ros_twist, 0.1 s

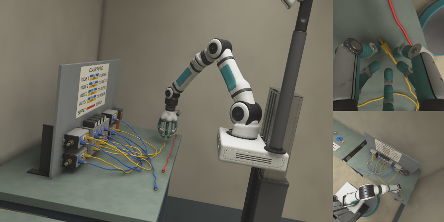R 443 -362 49, 1 -5 -100, -12 99 -5, 39, tips 0 -35 146, 24 -7 146, 14 20 147, -14 20 147, -24 -8 147. Base. Camera 285 1620 565, 9 -98 -19, -98 -12 15

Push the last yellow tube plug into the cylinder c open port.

twist: {linear: {x: -0.001, y: -0.003, z: -0.056}, angular: {x: 0.02, y: 0.01, z: -0.13}}
gripper: {position: 0.039}
thumb: {thumb_x: 0.000, thumb_y: 0.000, thumb_z: 0.000}
index: {index_x: 0.000, index_y: 0.000, index_z: 0.000}
middle: {middle_x: 0.000, middle_y: 0.000, middle_z: 0.000}
ring: {ring_x: 0.000, ring_y: 0.000, ring_z: 0.000}
little: {little_x: 0.000, little_y: 0.000, little_z: 0.000}
cmd_vel: {linear: {x: 0.000, y: 0.000}, angular: {z: 0.00}}
